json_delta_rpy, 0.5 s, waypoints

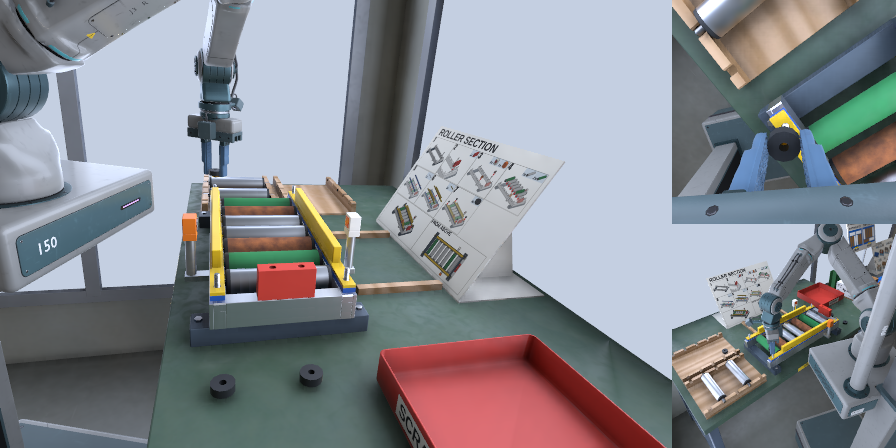R 239 363 130, -1 1 -100, 99 -15 -1, 29. Base. Camera 600 -544 367, -7 94 -34, 99 11 9

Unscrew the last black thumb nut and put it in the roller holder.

{"arm": {"position": {"x": 53.5, "y": 82.8, "z": 24.0}, "rotation": {"roll": -0.2, "pitch": 0.1, "yaw": -18.8}, "grip": 0.19}}
